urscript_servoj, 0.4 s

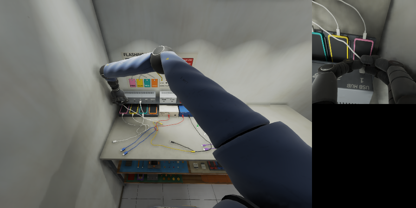R joints 99 -8 -119 58 -66 13 74, 935 193 127, 17 -3 -98, 9 100 -1, 0, tips 0 -13 159, 15 1 159, -15 12 161. Torso joints 755. Base. Camera 139 -14 761, 76 -12 -64, -15 -99 0
servoj([1.7238, -0.1421, -2.0727, 1.0162, -1.1528, 0.2262, 1.2995])
rq_move(255)
set_thumb([0.000, -0.013, 0.159])
set_index([0.015, 0.001, 0.159])
set_middle([-0.015, 0.012, 0.161])
set_torso([0.755])
set_base([0.000, 0.000, 0.0000])

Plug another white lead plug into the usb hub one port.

servoj([1.7252, -0.1388, -2.0675, 1.0249, -1.1572, 0.2180, 1.3062])
set_thumb([0.000, -0.004, 0.153])
set_index([0.015, -0.005, 0.156])
set_middle([-0.015, 0.003, 0.156])
set_base([0.000, 0.000, -0.0005])
